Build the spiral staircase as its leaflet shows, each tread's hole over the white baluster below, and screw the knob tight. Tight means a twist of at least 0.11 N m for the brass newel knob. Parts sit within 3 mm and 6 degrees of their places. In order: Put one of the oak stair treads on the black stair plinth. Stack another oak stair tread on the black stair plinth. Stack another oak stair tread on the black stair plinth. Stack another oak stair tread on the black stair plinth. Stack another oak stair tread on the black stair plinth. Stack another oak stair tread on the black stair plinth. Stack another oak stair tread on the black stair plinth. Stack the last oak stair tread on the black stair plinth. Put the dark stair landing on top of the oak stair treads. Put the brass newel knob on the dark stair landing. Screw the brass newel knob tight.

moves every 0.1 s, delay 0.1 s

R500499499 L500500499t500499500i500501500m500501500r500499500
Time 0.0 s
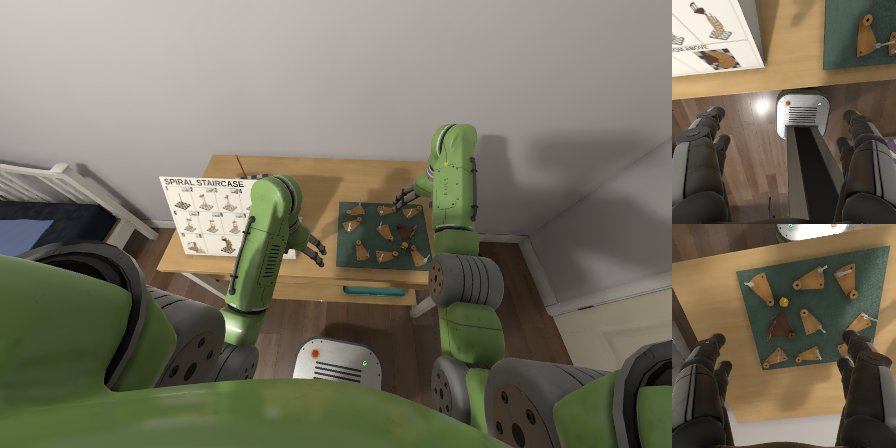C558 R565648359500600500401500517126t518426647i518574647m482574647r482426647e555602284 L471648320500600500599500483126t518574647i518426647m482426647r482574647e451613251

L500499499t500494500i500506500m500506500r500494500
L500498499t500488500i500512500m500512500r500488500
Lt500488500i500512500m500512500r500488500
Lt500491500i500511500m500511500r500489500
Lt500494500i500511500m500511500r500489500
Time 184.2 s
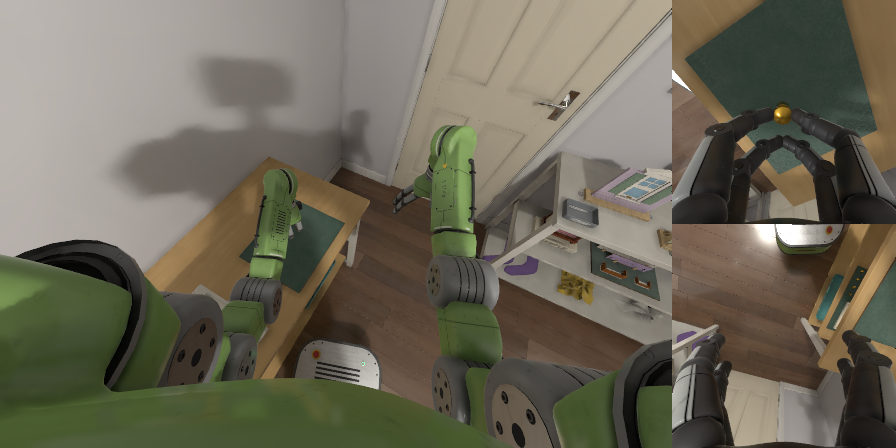C558 R565649359500600500401500517126t518426647i518574647m482574647r482426647e556604284 L454681358496600503441495581015t518514646i518482646m482494646r482504646e453633281

L456485471500467499500
L456486471501467499500
L455487471501467499500
L455487470500466498500
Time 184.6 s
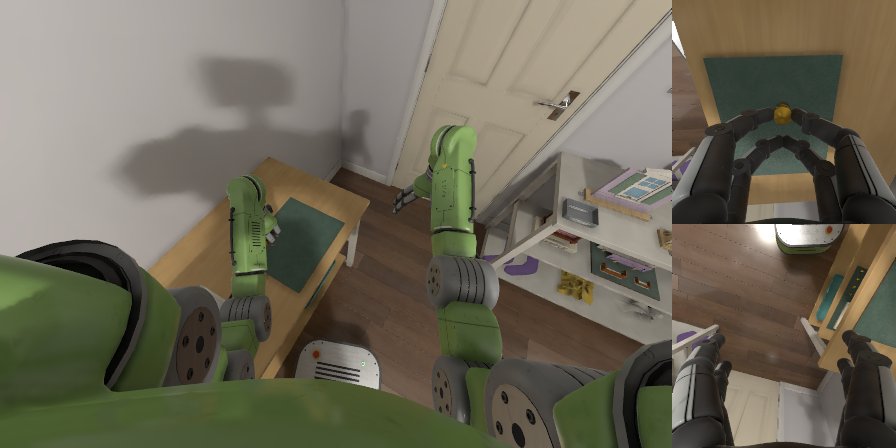C558 R565649359500600500401500517126t518426647i518574647m482574647r482426647e556604284 L437676348497600504413496549015t518514646i518482646m482494646r482504646e450634273

L455487470500467498500
L455487469500467499500
L455486468500467499500
L454486467500466498500
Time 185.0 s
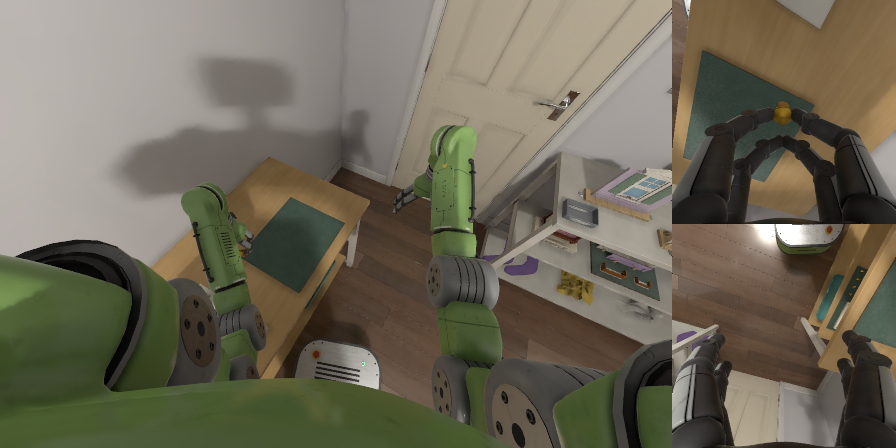C558 R565649359500600500401500517126t518426647i518574647m482574647r482426647e556604284 L416670334499600504400499496015t518514646i518482646m482494646r482504646e447633265

L454486466499466498500
L455487466499467499500
L455487466500467499500
L455487465500466498500
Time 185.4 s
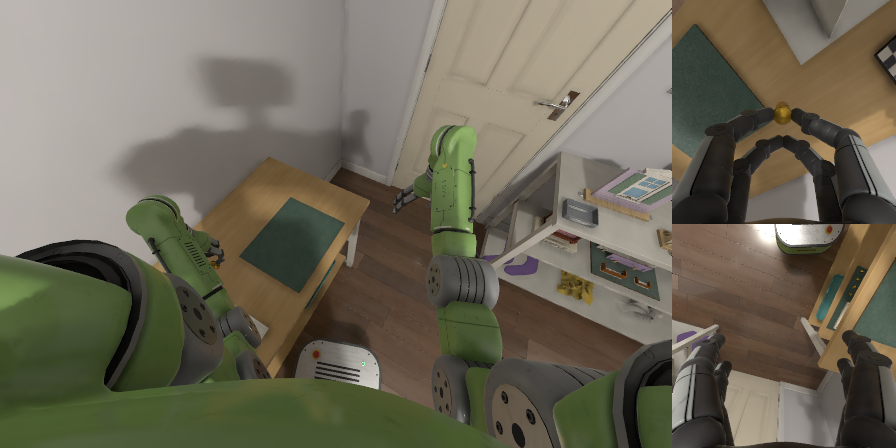C558 R565649359500600500401500517126t518426647i518574647m482574647r482426647e556604284 L396665320501600504414503449015t518514646i518482646m482494646r482504646e444631264

L456486464499466498500
L456486463499467498500
L457487464499467498500
L458487464499467499500
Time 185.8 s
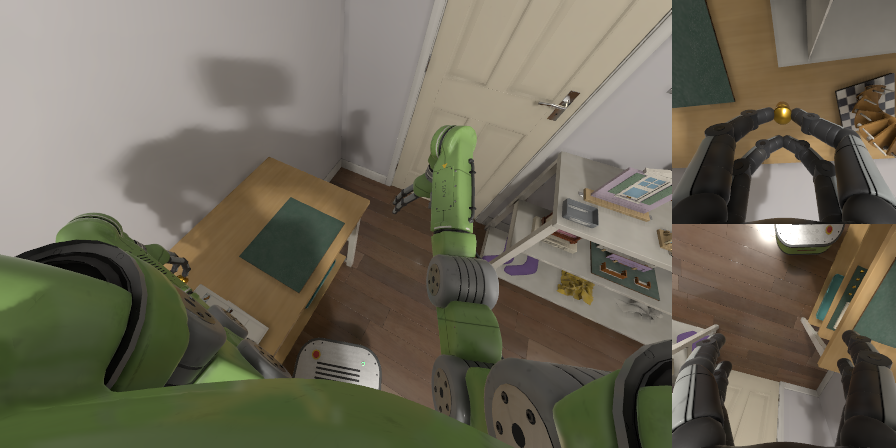C558 R565649359500600500401500517126t518426647i518574647m482574647r482426647e556604284 L378659305503600505449505414015t518514646i518482646m482494646r482504646e437625264

L459486463499467499500
L459487462499467498500
L460487463499467498500
L460489463498467498500
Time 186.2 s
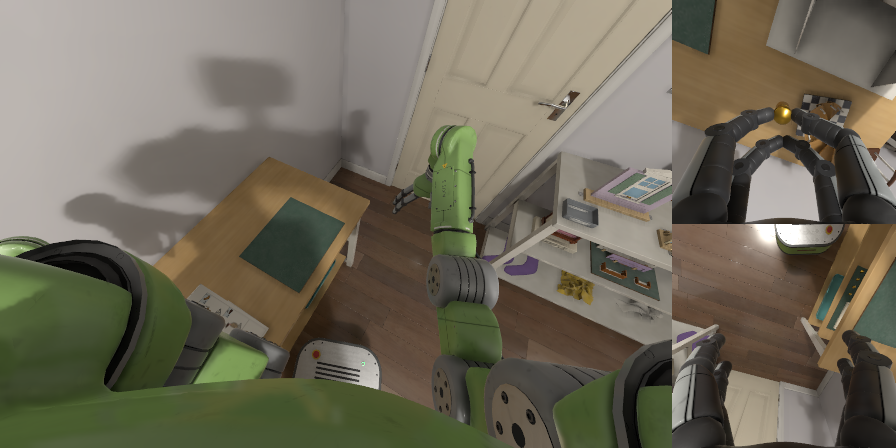C558 R565649359500600500401500517126t518426647i518574647m482574647r482426647e556604284 L360654290504600505496505400015t518514646i518482646m482494646r482504646e426618263

L461491462498467498500
L461493462498467499500
L463494464498468499500
L467497467499471499500
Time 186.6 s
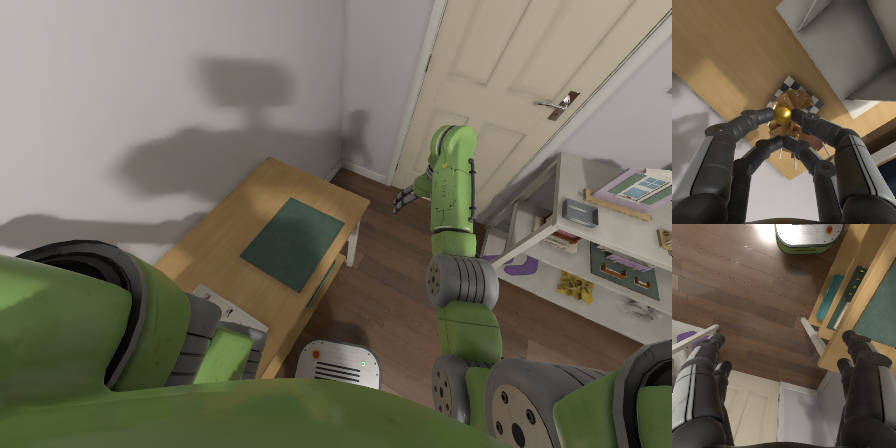C558 R565649359500600500401500517126t518426647i518574647m482574647r482426647e556604285 L343652274506600505543502410015t518514646i518482646m482494646r482504646e412614260

L473501472499475499500
L483508481499483500500
L492513491499492501500
L498510497500498501500
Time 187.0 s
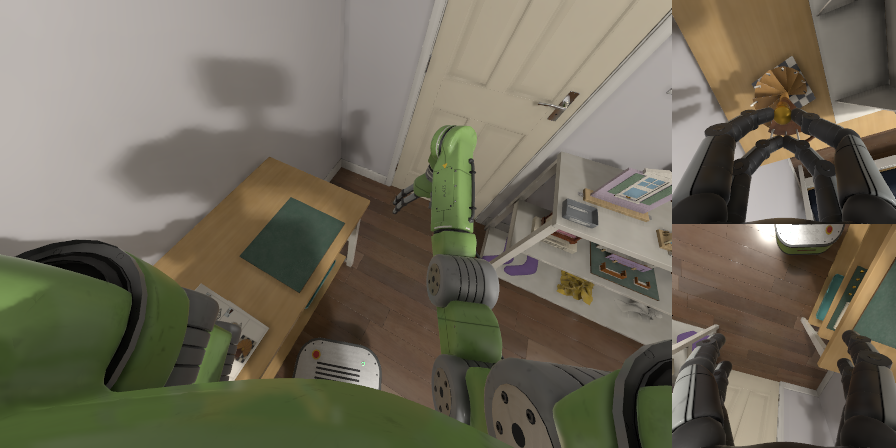C558 R566649359500600500401500517126t518426647i518574647m482574647r482426647e557604285 L335655266506600505565500424015t518514646i518482646m482494646r482504646e405616258

hold
hold
hold
hold
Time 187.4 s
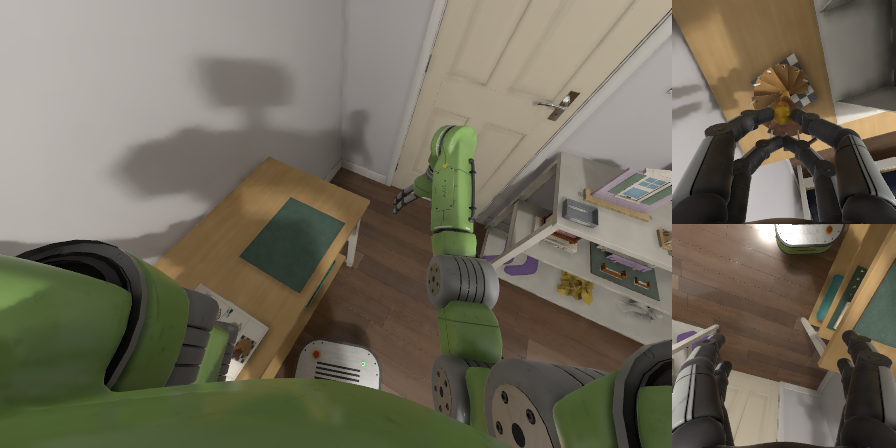C558 R566649359500600500401500517126t518426647i518574647m482574647r482426647e556604285 L335656266506600505565500424015t518514646i518482646m482494646r482504646e404617257

hold
L501499499
L502499499
hold
hold
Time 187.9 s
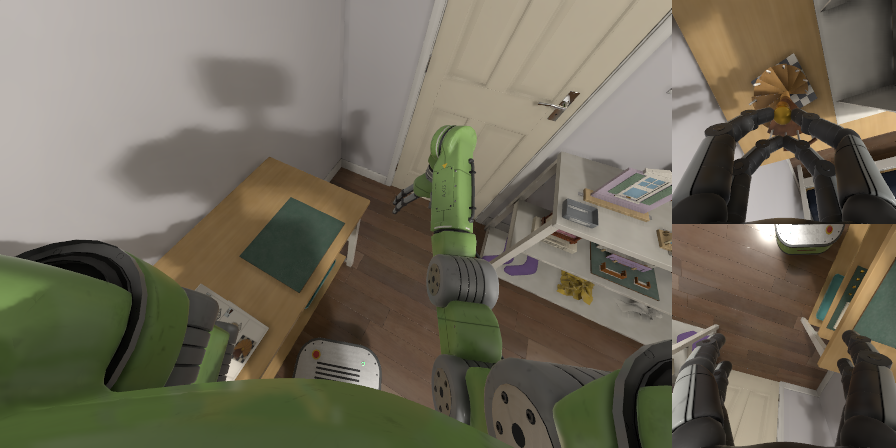C558 R566649359500600500401500517126t518426647i518574647m482574647r482426647e556604285 L335656266506600505565500424015t518514646i518482646m482494646r482504646e405617258

L501499498
hold
L501501498
L501504497
L502505497
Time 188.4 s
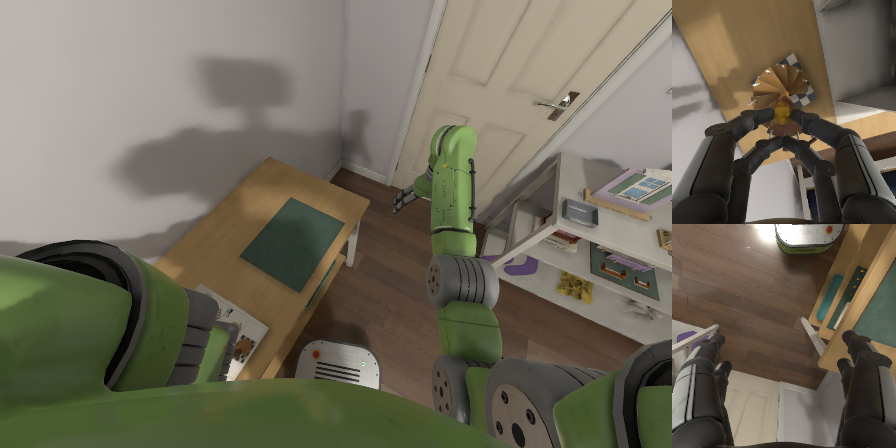C558 R566649359500600500401500517126t518426647i518574647m482574647r482426647e556604285 L335657266506600505565500424015t518514646i518482646m482494646r482504646e405618257

L502503498
Re500501500 L502503498e501498500
L501504498e500498500
L501505498e500501500
